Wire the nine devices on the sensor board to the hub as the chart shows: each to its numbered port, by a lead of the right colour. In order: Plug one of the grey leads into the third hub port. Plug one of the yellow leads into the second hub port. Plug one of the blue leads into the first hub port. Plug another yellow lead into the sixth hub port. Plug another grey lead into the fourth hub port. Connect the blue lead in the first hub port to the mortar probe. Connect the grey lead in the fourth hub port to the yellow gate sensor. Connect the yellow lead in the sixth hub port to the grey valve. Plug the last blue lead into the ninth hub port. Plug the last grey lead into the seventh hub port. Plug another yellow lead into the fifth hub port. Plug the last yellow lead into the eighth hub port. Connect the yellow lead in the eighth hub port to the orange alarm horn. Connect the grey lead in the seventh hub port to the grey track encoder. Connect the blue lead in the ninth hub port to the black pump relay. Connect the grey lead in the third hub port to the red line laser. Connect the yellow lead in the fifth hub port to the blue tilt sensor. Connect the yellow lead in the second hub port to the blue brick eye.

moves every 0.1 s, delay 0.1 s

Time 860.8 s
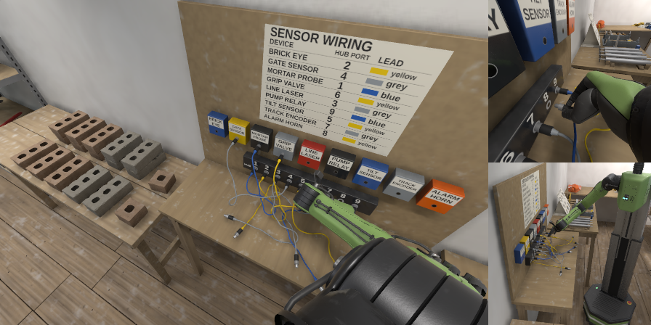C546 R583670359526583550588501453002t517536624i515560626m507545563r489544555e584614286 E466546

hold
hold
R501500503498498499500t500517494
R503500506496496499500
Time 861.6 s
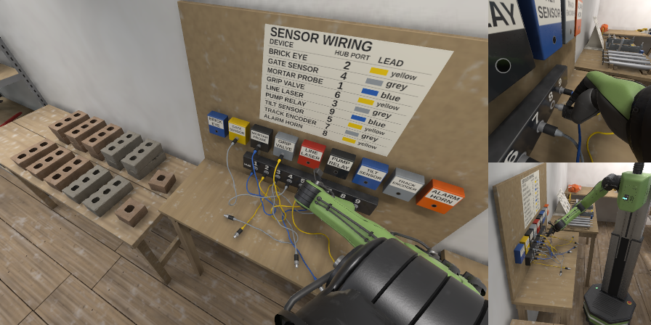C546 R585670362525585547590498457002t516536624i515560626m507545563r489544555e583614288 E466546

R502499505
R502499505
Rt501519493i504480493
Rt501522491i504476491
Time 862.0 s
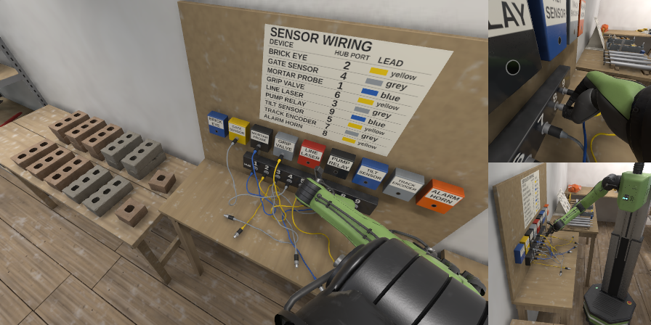C546 R585670364525585547590498457002t516536624i515561626m507545563r489544555e583614289 E466546

Rt502525489i505473488
Rt503527487i503469485
R499500503t503530485i502465482
R499500502500499500500t505533482i506463480
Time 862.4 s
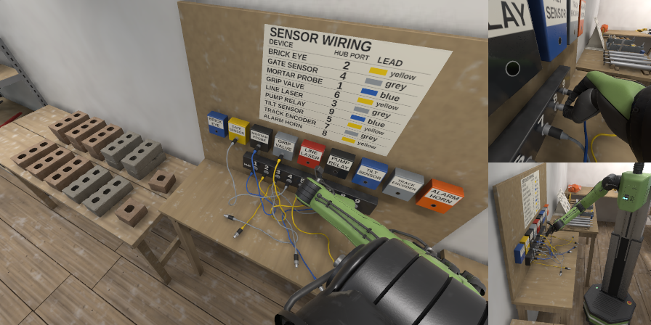C546 R585670364525585547590498456000t515538624i517561626m507545563r489544555e583614290 E466546

hold
R499500501t506533483
Ri507464481
hold
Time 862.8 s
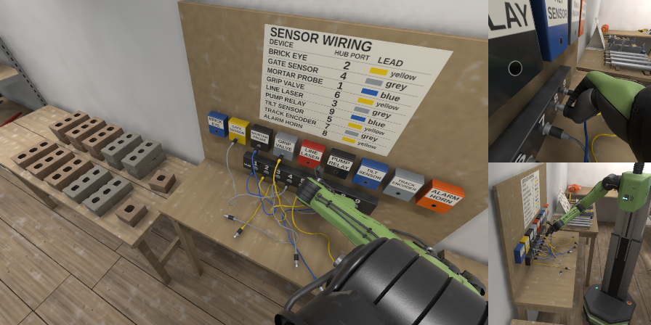C546 R586670364525585547590498457000t515538623i516561626m507545563r489544555e583614290 E466546

R499500502t506533482i508463479
R500500505
R500500507
R500501507
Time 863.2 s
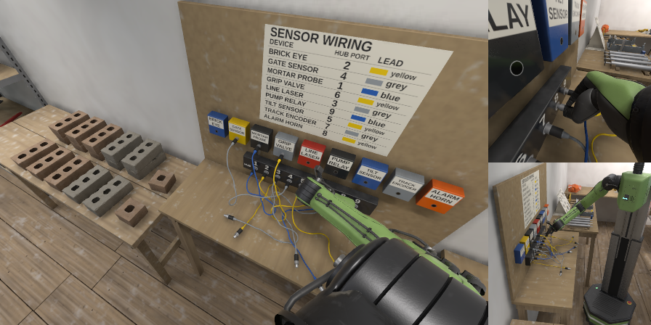C546 R586670365525585547590498457000t515538623i515560626m507545563r489544555e583614290 E466546

hold
R501501507
hold
R501501507
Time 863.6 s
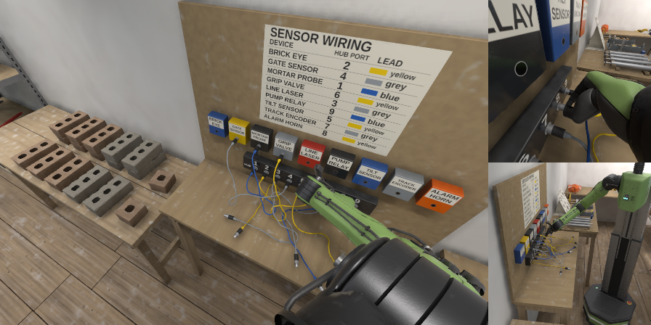C545 R586670366525585547590498457000t515538623i515561626m507545563r489544555e582614291 E466546

R500501505
R499501502
R499501500
hold
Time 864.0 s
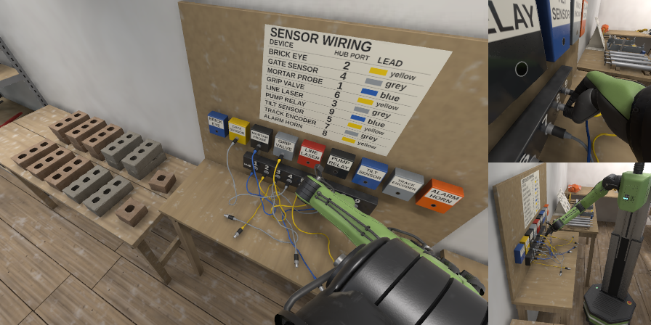C545 R586670365525585547590498457000t515538623i515561626m507545563r489544555e582614291 E466546

hold
hold
R499500501
hold
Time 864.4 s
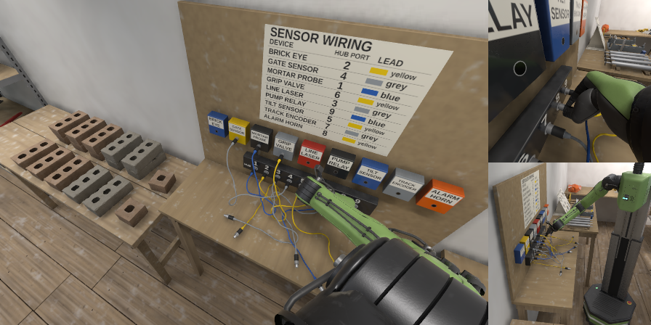C546 R586670365525585547590498457000t516538623i515561626m507545563r489544555e582614290 E466546

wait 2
Rt504530485i507466482
Rt502515494i503483494
Rt500499500i500501500
Rt500498500i500502500
Rt500497500i499502500
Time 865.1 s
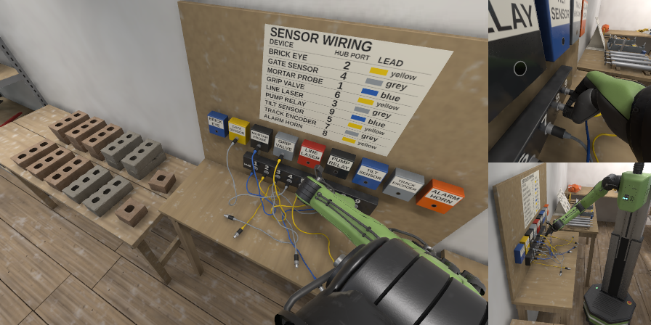C546 R586670365525585547590498457001t516537624i515562626m507545563r489544555e583614290 E466546

Rt500496500i499502500
Rt500493500i500504499m500500502r500498503
Rm500500504r501497506
Ri500501499m500499505r500498507
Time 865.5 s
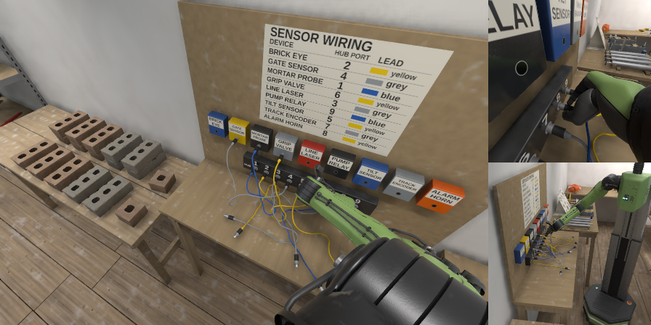C546 R585670365524585547590498457009t516531624i515566626m507545564r490542557e582614290 E466546

Rt500498501i500499500m500499507r500498506
Ri500498500r500499505
R500501497500501500500m499501504
R500503495500503500500m499500502
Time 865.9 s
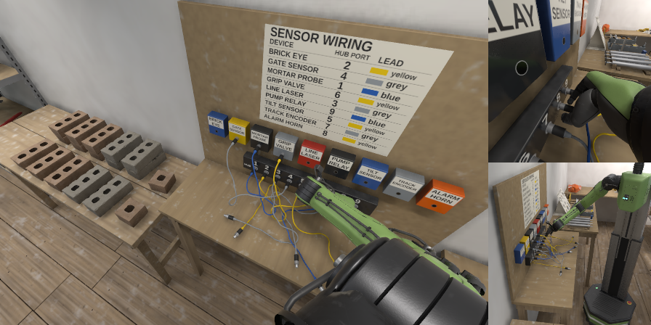C546 R586670365524585547590498457012t515528624i515566625m507544571r490540565e583614290 E466546

R500503495m500500502
Rr500500501
Rm500500502
hold
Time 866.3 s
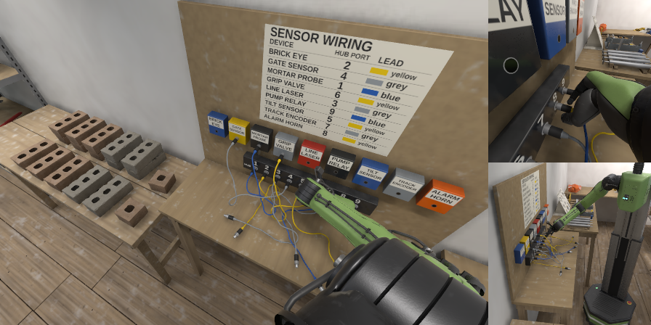C546 R586671363526585547589498455012t515528625i515566625m506544574r490540566e582614289 E466546

Rt500502500i500498500
R499500500t499505500i500495500
Ri500495500
Rt500505500i501494500
R500500500t500505500i500494500
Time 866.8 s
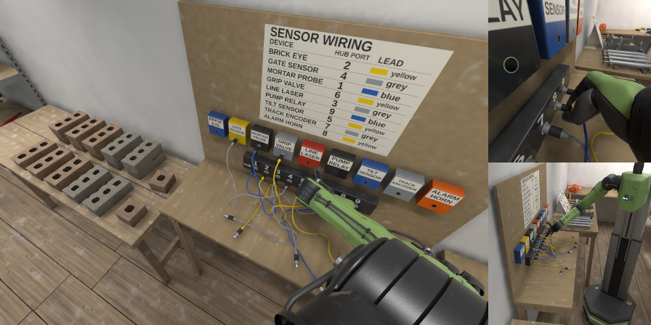C546 R586671363525585547589498455005t515532625i515562626m506544574r490540566e582614289 E466546

Rt500503499i500497499
Rt501513495i502487495m500500498r500501498
Rt503523490i504477489m500500497r500500497
Rt503528488i505473487r500500497
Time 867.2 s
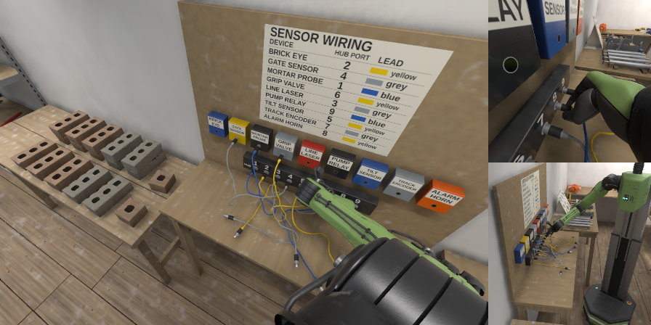C546 R586671363525585547589498455003t515534624i516560625m506544574r490540565e582614289 E466546

Ri505474488m500500497r500500497
Rm500500497r500500497
Rm500500497r500500497
R499500501m500500497r500500497
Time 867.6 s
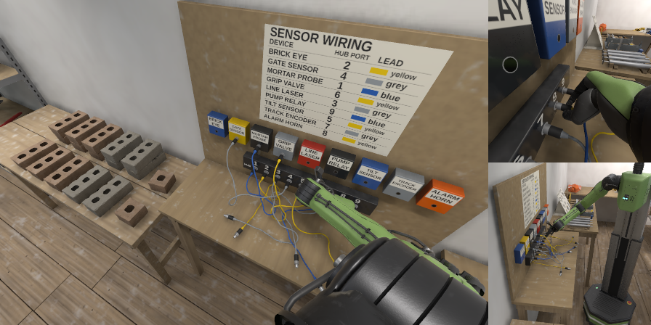C546 R586671363525585547589498455002t515535624i516559625m506544570r490540561e582615289 E466546

hold
Rm500500497r500501497
hold
Rm500500497r500501498
R499500501t504532485i506468484m500500497r500501499
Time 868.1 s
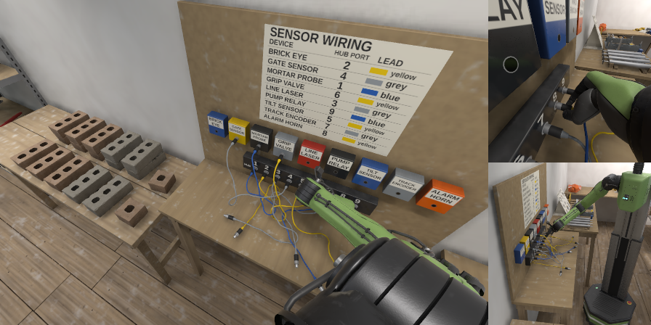C546 R585671363525585547589498455002t515535624i516559625m506544566r490541557e582615290 E466546

R500500504t505534483i507466481
R501500507500500500500m500501498r500501499
R501500509i507465481r500501499
R502500511501500501500
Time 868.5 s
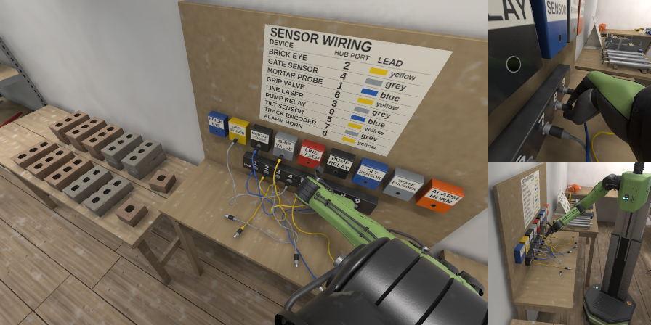C545 R586671365526585546589498454001t514536623i516560625m507545563r490542556e582615291 E466546

R503500513
R503500512
hold
hold
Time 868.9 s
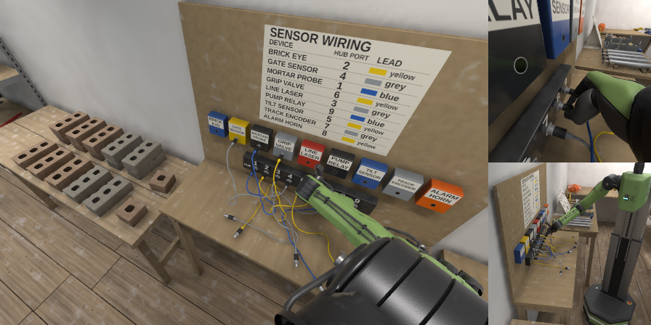C545 R586671366526585546589498453001t512537623i515561626m507545563r490543556e581615293 E466546

R501500505501498500500
R500500501
R499500499
R499499499
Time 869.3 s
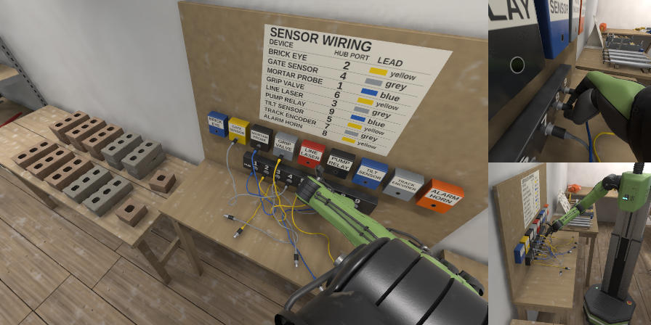C546 R586672365525585547589499455001t514536623i516560626m507545563r490543556e581615290 E466546

R499499499500500500500t505533483
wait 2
Rt502523490i504476489
Rt501506498i501494498
Rt500499500i499501500
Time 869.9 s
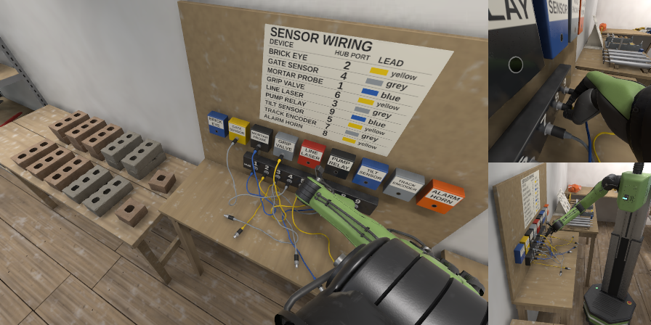C546 R586671364525585547589498454002t515536623i516560626m507545563r490543556e582615290 E466546

Rt500497500i499502500
Rt500496500i499502500
Rt500494500i500504499m500500501r500500501
Rt500493500i499506499m500498504r500499505
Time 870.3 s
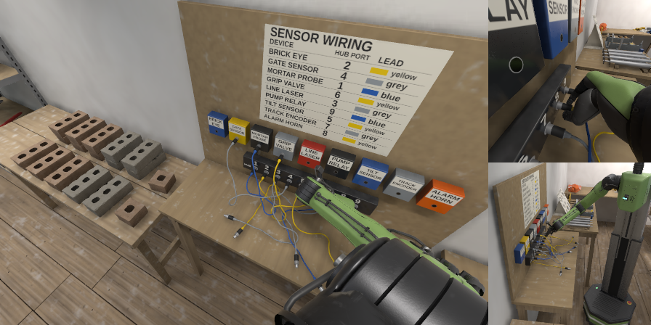C546 R586671364525585547589498455007t515533623i516564626m507545563r490543556e582614290 E466546

Rt500494501i499504500m500497506
Ri499501500m500498508r500499505
Ri500499500m500500506r500499505
R499498498m500501504r500499505
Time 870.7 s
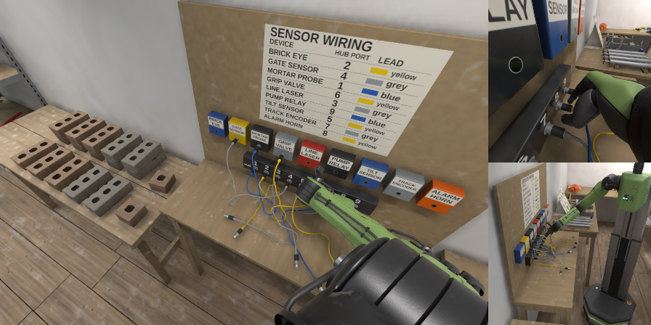C546 R586671364525585547589498455015t514526624i515569626m507542569r490542561e582614290 E466546

R496491494500500499500m500500502r500499504
R492485487500499498500m500500502
R487484476498496498500
R482488468496493499500
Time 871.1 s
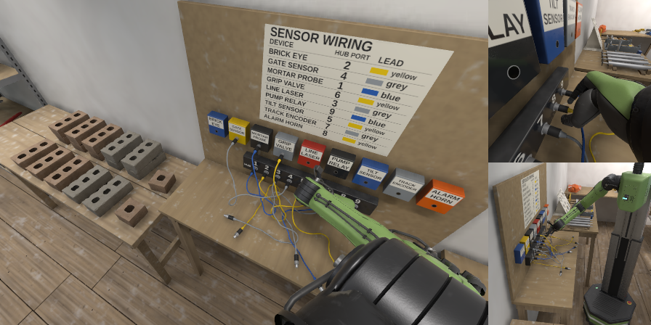C546 R584668361526584547589497455015t514526624i515568625m507543573r490540566e584614288 E466546

R478493462495490501500
R477498459493489503500
R476502459492490505500
R475505459492490506500
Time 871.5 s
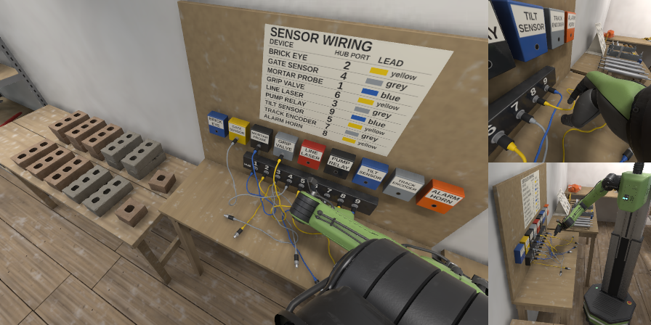C546 R575664346519588544595495468015t514526624i515568625m507543573r490540566e589613279 E466546

R475506459492491507500
R475506459492491508500
R475505460492492508500
R475505460491493509500
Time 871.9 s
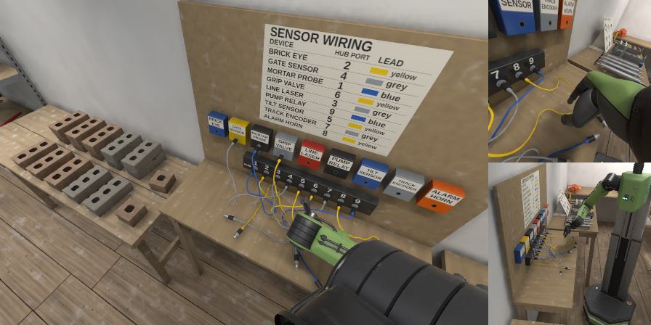C546 R563667325502594534599503484015t514526624i515568625m507543573r490540566e591614264 E466546

R475505460491493509500
R476505461491493509500
R479504465491494508500
R481504469492495507500
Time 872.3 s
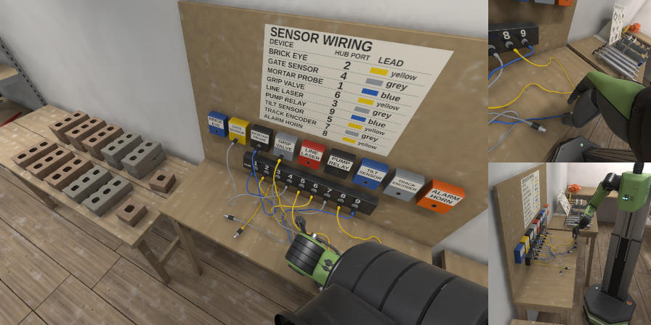C546 R554669310489597522599513492015t514526624i515568625m507543573r490540566e590616254 E466546

R484503474493496506500
R488502481495497505500
R493501490
hold
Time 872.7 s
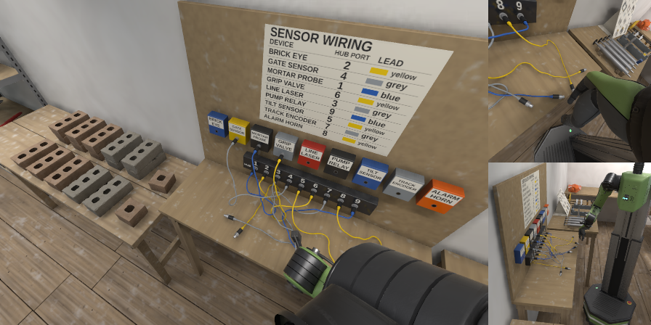C546 R547670298479597512598521497015t514526624i515568625m507543573r490540566e586617245 E466546

hold
hold
hold
hold
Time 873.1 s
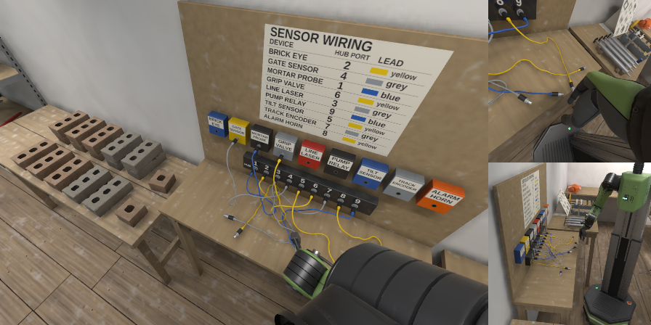C546 R546670297478597511597522497015t514526624i515568625m507543573r490540566e586618244 E466546

B502500503
B507500511
B513500522
B518501532
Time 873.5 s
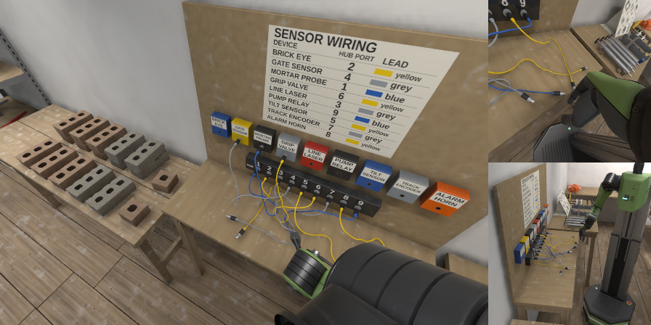C545 R546670298478597511597522497015t514526624i515568625m507543574r490540566e585618245 E466546

B524501541
B530501549
R499500501500499500500 B534502557
B538502564
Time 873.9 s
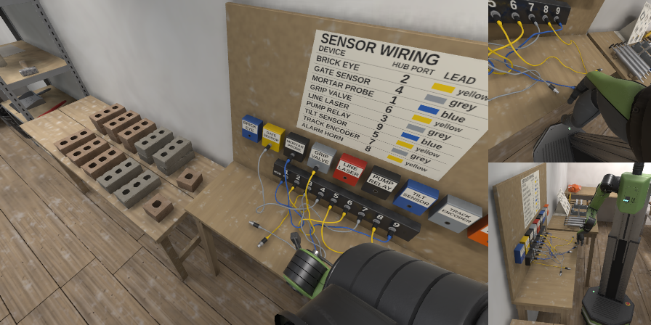C546 R546670298478597511597522497015t514526624i515568625m507543573r490540566e586617244 E466546

B541503569
B544503573
B546503576
B547503578
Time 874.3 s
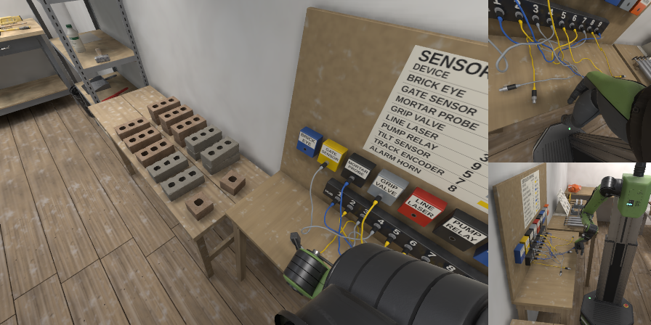C546 R546670297478597511597522497015t514526624i515568625m507543574r490540566e588617240 E466546

B548504581
B548504580
B546504576
B544503572
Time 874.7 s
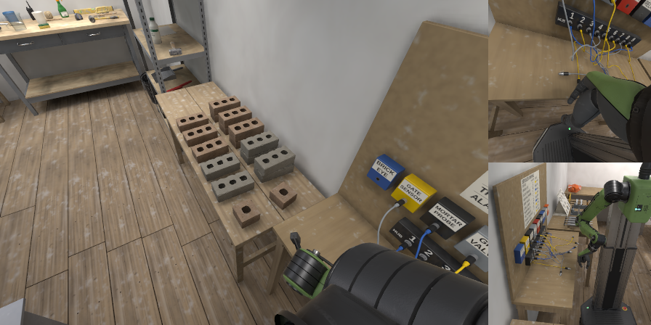C546 R546670297478597511597522497015t514526624i515568625m507543573r490540566e588617239 E466546

B542503568
B538503564
B534502557
B530502547
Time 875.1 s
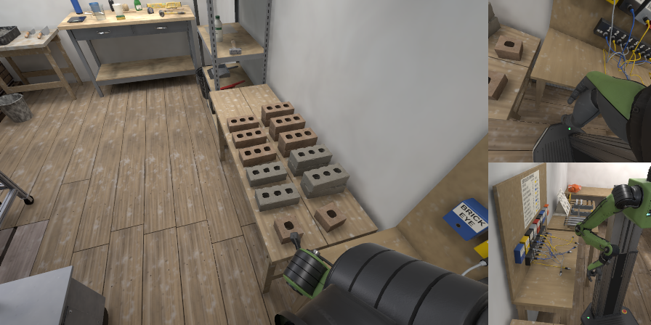C546 R546670297478597511597522497015t514526624i515568625m507543574r490540566e588617240 E466546

B525502540
B519501532
B513501521
B507501512
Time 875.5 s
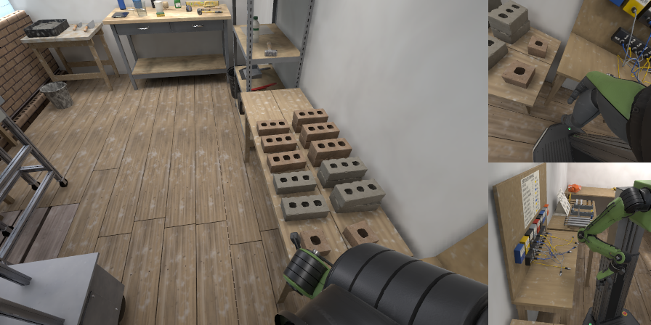C546 R546670297478597511598522497015t514526624i515568625m507543573r490540566e587617242 E466546

R501500498 B502501504
B500501497
B500501491
B500501484
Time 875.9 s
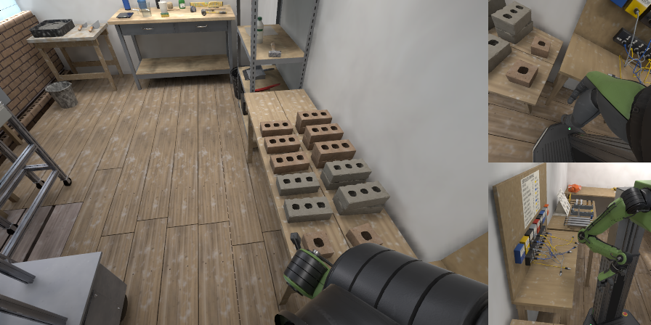C546 R546670297478597511597522497015t514526624i515568625m507543574r490540566e586617244 E466546

B500501478
R500500500500501500500 B500501472
B500501466
B500501461
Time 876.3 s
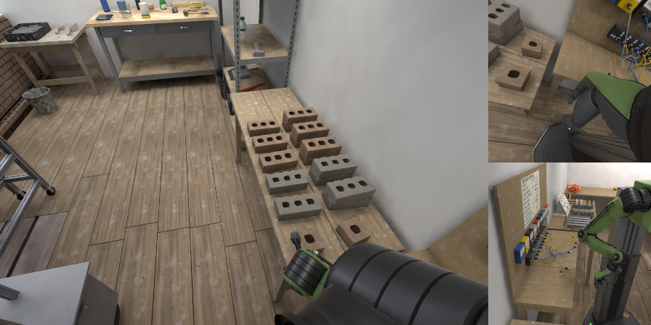C546 R546670297478597511597522497015t514526624i515568625m507543573r490540566e586617244 E466546

B500501456
B500501451
B500501445
R501500499 B500501441
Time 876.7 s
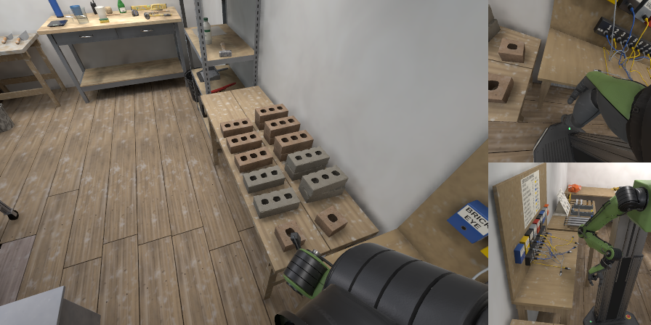C546 R546670297478597511597522497015t514526624i515568625m507543573r490540566e586617245 E466546

B500501437
B501501433
B501501429
B501501426
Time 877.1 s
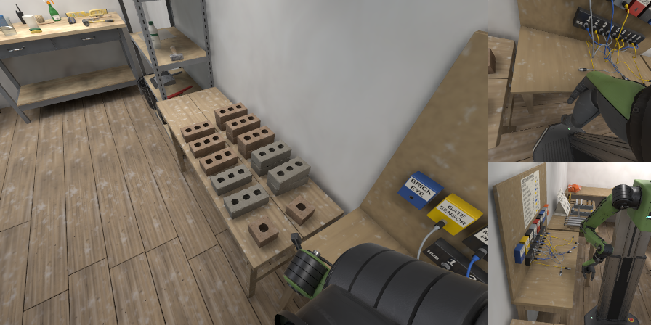C546 R546670297478597511597522497015t514526624i515568625m507543574r490540566e585617246 E466546

B500501423
B501501421
B501501419
B501501417
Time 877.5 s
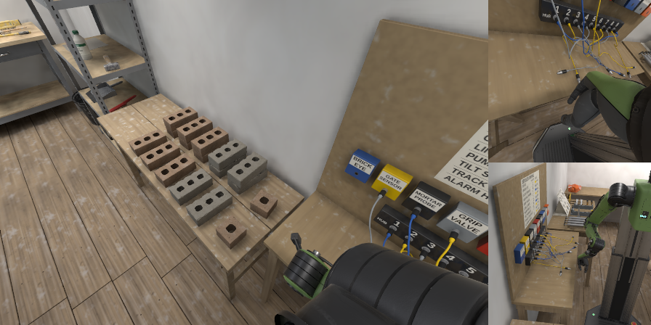C546 R546670297478597511597522497015t514526624i515568625m507543574r490540566e585617246 E466546

B501501416
B501501416
B501501414
B501501414
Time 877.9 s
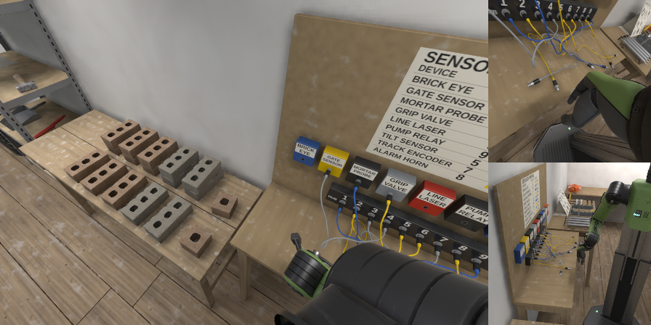C546 R546670297478597511597522497015t514526624i515568625m507543574r490540566e585617246 E466546

B501501414
B501501416
B501501417
B501501418
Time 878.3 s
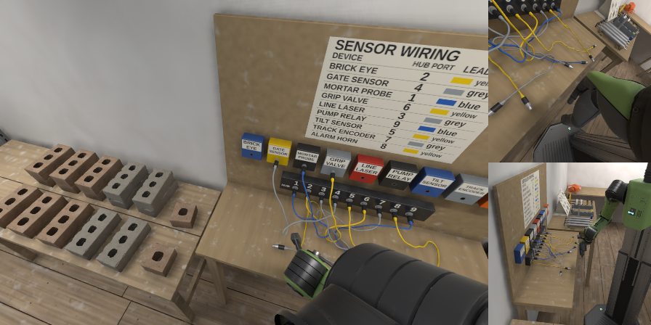C546 R546670297478597511597522497015t514526624i515568625m507543574r490540566e585617246 E466546

B501502420
B501502424
B501502426
B502502429
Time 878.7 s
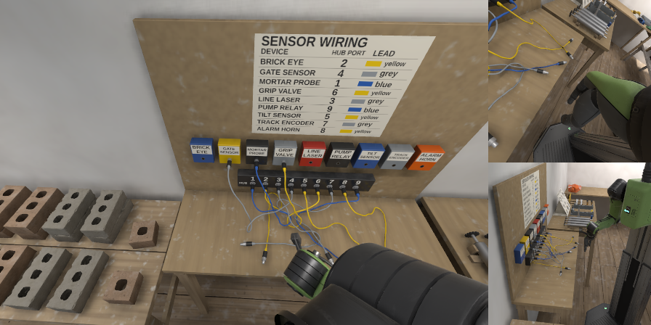C546 R546670297478597511597522497015t514526624i515568625m507543574r490540566e585617246 E466546

B502502433
B501502436
B501502440
B502502447
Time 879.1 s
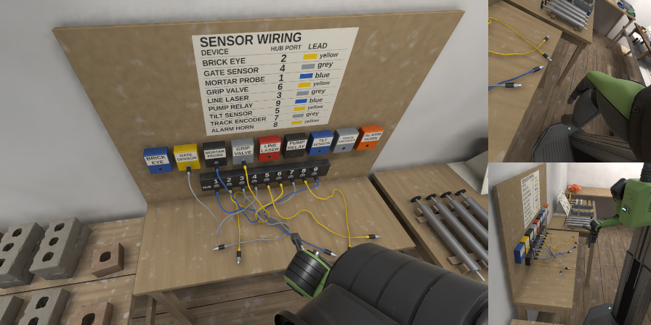C546 R546670297478597511597522497015t514526624i515568625m507543574r490540566e586617244 E466546

B502502451
B502502454
B502502460
B502502465
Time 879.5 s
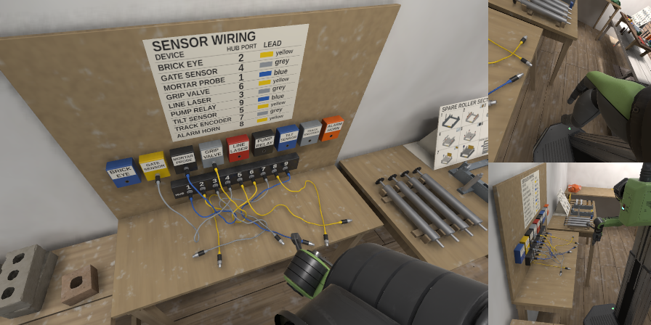C546 R546670297478597511597522497015t514526624i515568625m507543573r490540566e586617245 E466546

B502502471
R499499501 B501502477
B501502482
B501503489
